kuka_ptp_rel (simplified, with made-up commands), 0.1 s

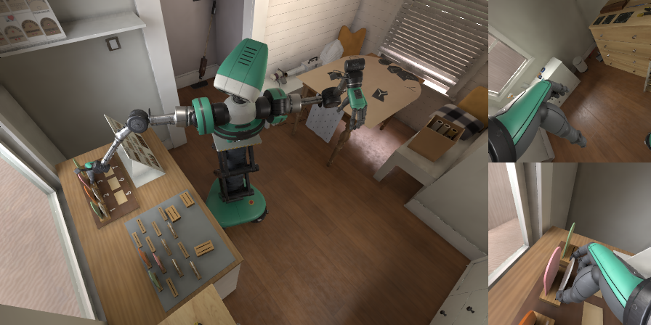R joints 34 101 -104 58 81 -43 150, -21 -887 89, 5 -43 -90, -94 -33 10, 50, tips 15 3 124, 15 90 126, 6 45 67, -10 41 59, -22 40 54. L joints 123 76 -59 100 93 -115 23, 343 392 592, 0 0 -100, -100 0 0, 96, tips 15 12 123, 21 -106 124, 4 -106 125, -13 -107 122, -28 -104 102. Torso joints 342. Base. Camera 955 -321 1268, -57 23 -79, 29 95 6

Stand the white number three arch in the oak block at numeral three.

R: PTP_REL {A1 0.06, A2 -0.10, A3 0.33, A4 -0.02, A5 -0.22, A6 -0.35, A7 0.02}
R: GRIP(34.4)
